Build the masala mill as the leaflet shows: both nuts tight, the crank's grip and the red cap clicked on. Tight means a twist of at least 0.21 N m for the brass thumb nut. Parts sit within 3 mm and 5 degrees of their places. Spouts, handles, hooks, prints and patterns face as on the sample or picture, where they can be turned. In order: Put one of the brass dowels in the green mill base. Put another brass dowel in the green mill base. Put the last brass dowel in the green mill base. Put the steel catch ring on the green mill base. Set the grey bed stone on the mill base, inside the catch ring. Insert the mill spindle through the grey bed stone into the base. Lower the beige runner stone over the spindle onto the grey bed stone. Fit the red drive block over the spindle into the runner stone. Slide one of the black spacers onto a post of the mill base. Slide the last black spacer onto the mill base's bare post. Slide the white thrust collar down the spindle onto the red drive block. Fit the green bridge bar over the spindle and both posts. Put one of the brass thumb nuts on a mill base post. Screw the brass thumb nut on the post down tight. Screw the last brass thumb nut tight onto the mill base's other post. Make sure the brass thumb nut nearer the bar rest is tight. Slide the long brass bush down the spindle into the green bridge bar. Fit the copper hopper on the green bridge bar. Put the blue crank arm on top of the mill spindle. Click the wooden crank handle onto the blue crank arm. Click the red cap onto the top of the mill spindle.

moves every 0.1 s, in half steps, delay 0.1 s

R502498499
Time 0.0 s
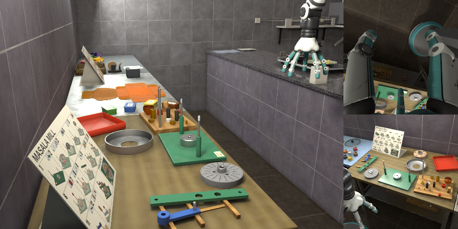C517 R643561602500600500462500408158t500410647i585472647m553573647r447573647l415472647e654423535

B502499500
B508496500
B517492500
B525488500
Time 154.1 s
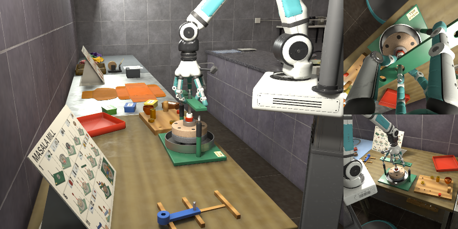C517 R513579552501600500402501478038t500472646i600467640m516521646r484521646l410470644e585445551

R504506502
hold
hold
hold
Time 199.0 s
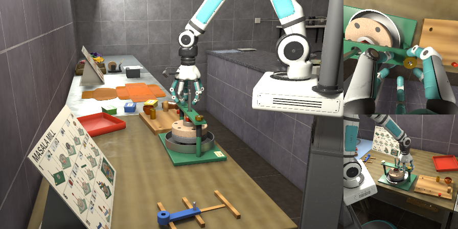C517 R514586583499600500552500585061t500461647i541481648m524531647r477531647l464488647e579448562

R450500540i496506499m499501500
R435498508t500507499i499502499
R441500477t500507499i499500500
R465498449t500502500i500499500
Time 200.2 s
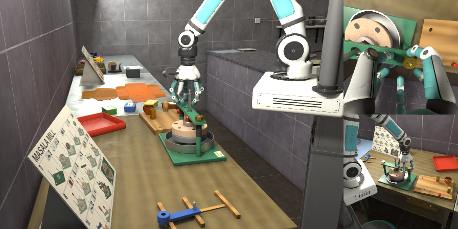C517 R514586583499600500552501585061t500461646i540479647m523531647r477530646l464488647e579448562

R452500543i496507499
R436500509i499503500
R441500477t500506499i501502500
R462498448t500502500i501500500l504498499
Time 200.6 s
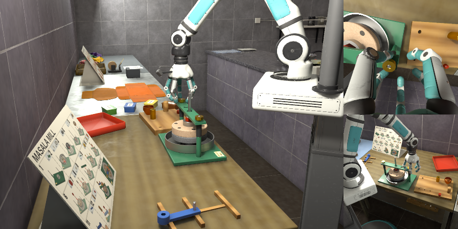C517 R504586588501600500552500585061t500461646i536489646m522531646r477531646l456498647e571452564

R488496433l510488500
R519496437t500499500l515481500
R541496458r501497500l517479500
R544496498l517480499
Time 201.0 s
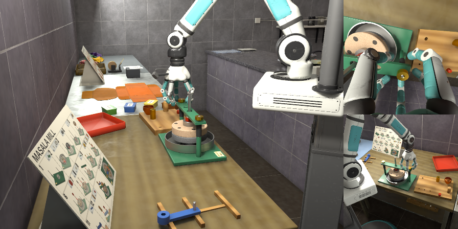C517 R506586577501600501551499586063t500462646i536488646m524532647r477532646l454502646e575449559

R535498531l514483498
R510500538m493497499l511487498
R488498530i499500499l507496498
R482498516t500511497i490503497m494493497r506492497l511504497
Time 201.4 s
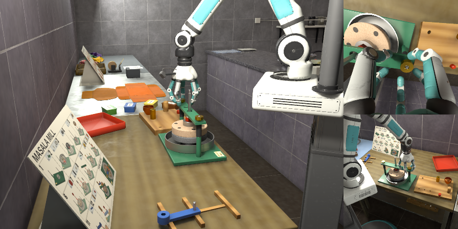C517 R510586582500600500552500585064t500457647i536488646m522531647r477531646l463485647e576449561

R487498506t500516495i482506493m490486493r511485493l521509492
Rt500517494i479507492m488483492r513482491l526509490
Rt500510497i491503497m495492497r506492497l519502494
Rt500505499i502499502m502502502r498502502l512497497
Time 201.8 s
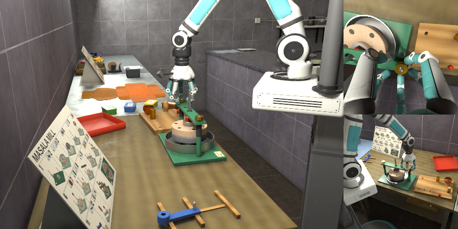C517 R508586582500600500552500585036t500465645i522494641m513518641r488517640l464495646e575450562

Rt500502499i505497502m505506503r495507504l509496498
R498498504501498502500t500504498i503498501m503504502r497505502l511497497
R497498502501490502500t500515494i488504494m493491494r507491494l525501489
R498498501501476502500t500526487i473509482m483477482r517477482l539505477
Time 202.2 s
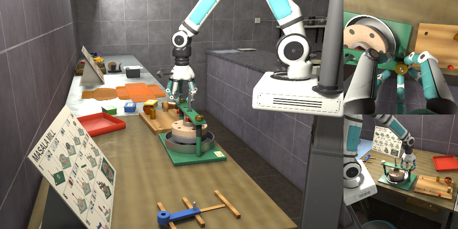C517 R508586582500600500551500586044t500465645i525492643m516522643r484522643l464494646e574450562

R500498503501454502500t500530483i470510478m482474478r518474478l545507471
R502498503501432502500i475508481m485478482r516478481
R504496499501412502500t500513492m488481485l525504485
R503494500500402500500r518482483l522505487
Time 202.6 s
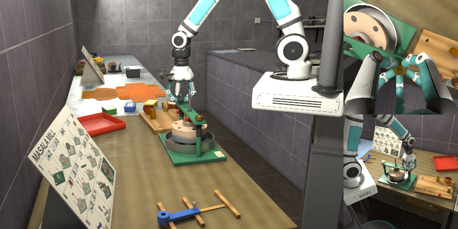C517 R507587583500600500514500599023t500479639i518492639m509515639r487514639l480496639e574450562

R503494500500398500500i476510482m488481484
R504494499500398500500
R504496499500398500500m488481484
R504496499500398500500i476511481r518482482
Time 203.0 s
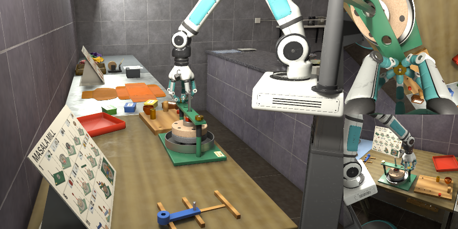C517 R507587583500600500442500582023t500479640i518492640m510515639r487514640l480497640e575450562

R506496501500396500500m488480483l522505486
R504496502500396500500
R504496502500398500500
R504496502500398500500r518482482
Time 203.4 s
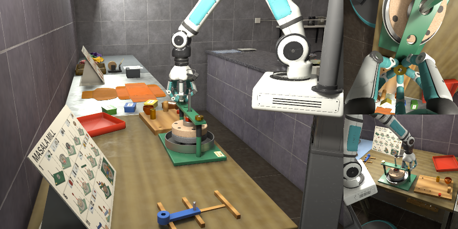C517 R507587582500600500402500518023t500479640i518492640m510515639r488514640l480497640e574450562

R504496502500398500500l521505487
R504496502500398500500m488480483
R504496505501398502500i476512480
R504496505501398502500
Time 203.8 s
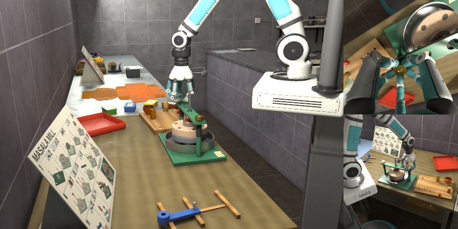C517 R507587582500600500416500445023t500479640i518492640m510515639r488515640l480497640e575450562

R502496503500398500500m487479482r518482481l520504488
R502496503500398500500
R502496503500398500500
R501496504501396502500
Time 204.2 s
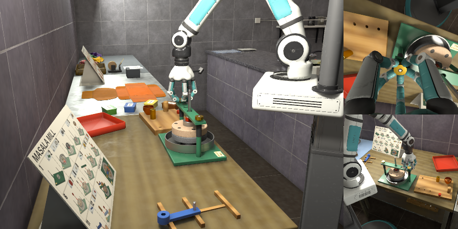C517 R508587582500600500478500403023t500479640i518492640m510515639r488515640l480498640e575450562

R501496504501396502500m487479481r519482481
R501496504500398500500t501512493i475513479l519504489
R500496503500398500500t501512493
R500496503500404500500t501512493
